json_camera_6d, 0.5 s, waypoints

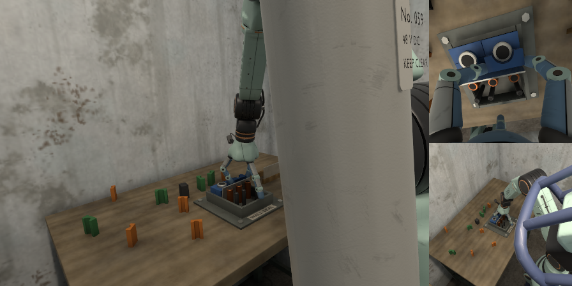R 86 126 844, -4 92 39, 100 7 -6, 113, tips 0 -31 145, 46 23 147, -96 56 128. Base. Camera 397, -6 -97 -24
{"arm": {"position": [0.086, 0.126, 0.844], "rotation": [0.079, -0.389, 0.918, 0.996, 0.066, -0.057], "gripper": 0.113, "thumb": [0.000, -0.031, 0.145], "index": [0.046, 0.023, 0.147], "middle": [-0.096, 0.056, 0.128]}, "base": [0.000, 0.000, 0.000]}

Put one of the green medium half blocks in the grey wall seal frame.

{"arm": {"position": [0.086, 0.125, 0.844], "rotation": [0.068, -0.385, 0.921, 0.997, 0.065, -0.046], "gripper": 0.122, "thumb": [0.000, -0.036, 0.146], "index": [0.051, 0.029, 0.147], "middle": [-0.097, 0.056, 0.126]}, "base": [0.000, 0.000, 0.000]}
